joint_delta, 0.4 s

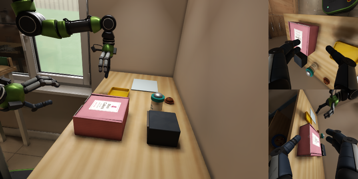R joints 8 -40 111 43 -62 -58, 312 -79 146, 72 66 -22, 36 -9 93, 69, tips 0 -44 146, 12 42 147, -12 43 146. L joints -3 9 93 -3 -101 -100, 502 119 162, -13 -59 -79, 17 78 -61, 70, tips 0 44 146, 12 -43 146, -12 -43 147. Torso joints 835. Base. Camera 511 -622 418, 17 89 -42, 98 -15 8

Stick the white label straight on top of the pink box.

R499501499501502500501t500500500i500500500m500500501 L503501500498500497499t500500499i500500500m500500500 B500500500
